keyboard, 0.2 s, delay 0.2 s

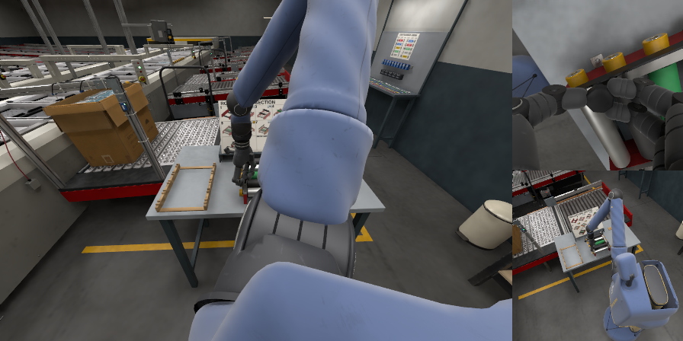R -54 551 657, 1 100 -1, 43 0 90, 17, tips 0 -21 157, 15 19 159, -15 19 159. Base. Head -74 37. Camera 652, 0 60 80, 100 0 0

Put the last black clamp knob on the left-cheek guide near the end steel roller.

> d1 x15
